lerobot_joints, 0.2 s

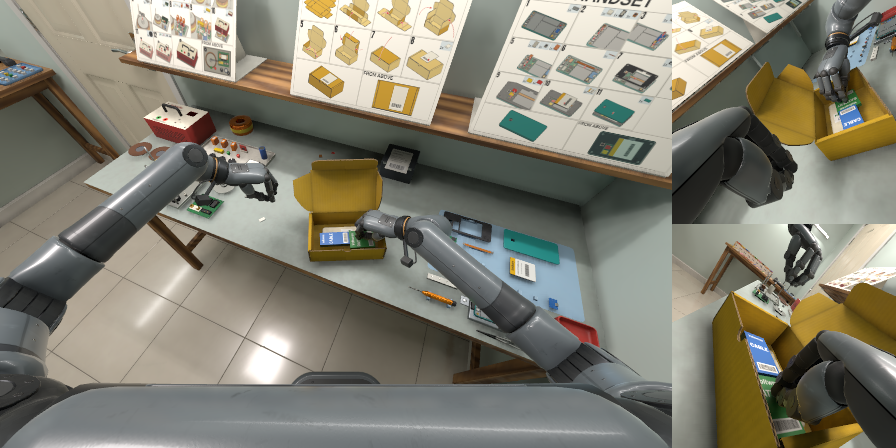R joints 10 37 -34 103 66 -36 -36, 531 -79 834, 20 31 -93, 49 79 37, 0, tips 15 47 120, 24 52 124, 6 51 124, -13 51 121. L joints 27 55 -29 97 96 -55 -46, 589 188 945, 9 -24 -97, -39 88 -25, 0, tips 15 -41 121, 24 -51 125, 6 -52 126, -13 -52 121. Torso joints 725. Base. Head 0 54. Camera 121 0 1470, 58 0 -81, 0 -100 0
{"right_j1.pos": 9.6, "right_j2.pos": 37.0, "right_j3.pos": -33.8, "right_j4.pos": 103.4, "right_j5.pos": 65.7, "right_j6.pos": -36.4, "right_j7.pos": -36.0, "right_grip.pos": 0, "right_thumb_x.pos": 15.0, "right_thumb_y.pos": 47.5, "right_thumb_z.pos": 120.2, "right_index_x.pos": 23.9, "right_index_y.pos": 51.5, "right_index_z.pos": 124.2, "right_middle_x.pos": 5.6, "right_middle_y.pos": 51.2, "right_middle_z.pos": 124.0, "right_ring_x.pos": -12.9, "right_ring_y.pos": 51.2, "right_ring_z.pos": 120.7, "left_j1.pos": 27.1, "left_j2.pos": 54.6, "left_j3.pos": -28.8, "left_j4.pos": 97.0, "left_j5.pos": 95.7, "left_j6.pos": -54.8, "left_j7.pos": -46.0, "left_grip.pos": 0, "left_thumb_x.pos": 14.8, "left_thumb_y.pos": -41.2, "left_thumb_z.pos": 120.7, "left_index_x.pos": 23.8, "left_index_y.pos": -51.4, "left_index_z.pos": 125.2, "left_middle_x.pos": 5.6, "left_middle_y.pos": -52.0, "left_middle_z.pos": 125.5, "left_ring_x.pos": -13.0, "left_ring_y.pos": -51.7, "left_ring_z.pos": 121.2, "t1.pos": 725.2, "forward.pos": 0.0, "left.pos": 0.0, "turn_left.pos": 0.0, "pan.pos": 0.0, "tilt.pos": 54.5}

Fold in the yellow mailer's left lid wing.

{"right_j1.pos": 10.0, "right_j2.pos": 36.6, "right_j3.pos": -34.1, "right_j4.pos": 102.1, "right_j5.pos": 66.3, "right_j6.pos": -36.2, "right_j7.pos": -36.9, "right_grip.pos": 0, "right_thumb_x.pos": 21.9, "right_thumb_y.pos": 77.2, "right_thumb_z.pos": 101.5, "right_index_x.pos": 21.8, "right_index_y.pos": 30.1, "right_index_z.pos": 113.2, "right_middle_x.pos": 5.6, "right_middle_y.pos": 40.8, "right_middle_z.pos": 118.5, "right_ring_x.pos": -13.5, "right_ring_y.pos": 51.9, "right_ring_z.pos": 120.7, "left_j1.pos": 31.0, "left_j2.pos": 46.7, "left_j3.pos": -27.6, "left_j4.pos": 83.5, "left_j5.pos": 102.2, "left_j6.pos": -58.8, "left_j7.pos": -60.4, "left_grip.pos": 0, "left_thumb_x.pos": 15.4, "left_thumb_y.pos": -41.5, "left_thumb_z.pos": 120.6, "left_index_x.pos": 23.8, "left_index_y.pos": -50.4, "left_index_z.pos": 125.2, "left_middle_x.pos": 5.6, "left_middle_y.pos": -51.3, "left_middle_z.pos": 125.2, "left_ring_x.pos": -13.5, "left_ring_y.pos": -52.0, "left_ring_z.pos": 121.2, "t1.pos": 724.9, "forward.pos": 0.0, "left.pos": 0.0, "turn_left.pos": 0.0, "pan.pos": 0.0, "tilt.pos": 54.4}
